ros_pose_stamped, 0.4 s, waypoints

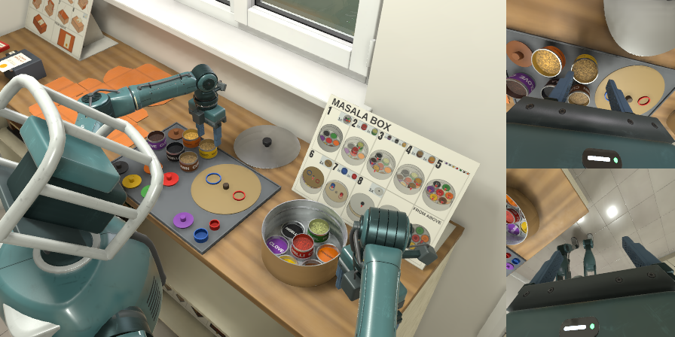R 442 -237 290, 0 0 -100, 0 -100 0, 110. L 462 534 86, 0 -1 -100, 38 -93 1, 61. Base. Camera 86 -553 1035, 31 65 -69, 90 -43 0
right_pose: {position: {x: 0.4422, y: -0.2372, z: 0.2899}, orientation: {x: -1.000, y: 0.001, z: 0.000, w: 0.000}}
right_gripper: {position: 0.1100}
left_pose: {position: {x: 0.4620, y: 0.5337, z: 0.0858}, orientation: {x: 0.981, y: 0.192, z: 0.000, w: 0.004}}
left_gripper: {position: 0.0610}
base: {forward: 0.0000, left: 0.0000, turn_left: 0.000}

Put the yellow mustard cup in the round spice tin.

right_pose: {position: {x: 0.4415, y: -0.2371, z: 0.2896}, orientation: {x: -1.000, y: 0.001, z: 0.000, w: 0.000}}
left_pose: {position: {x: 0.4586, y: 0.5460, z: 0.0794}, orientation: {x: 0.982, y: 0.191, z: 0.002, w: 0.000}}
base: {forward: -0.0002, left: 0.0003, turn_left: 0.000}
